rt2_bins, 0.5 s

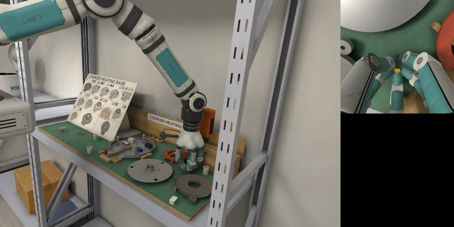R 587 -313 34, 0 0 -100, 94 -33 0, 7, tips 0 -11 147, 11 -4 146, 7 9 147, -7 10 147, -11 -3 147. Base. Camera -56 -703 451, 77 58 -28, 62 -78 6

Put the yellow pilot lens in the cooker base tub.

0 122 139 146 128 128 143 255 128 128 128 128 128 128 127 129 128 128 128 128 128 128 128 128 128 128
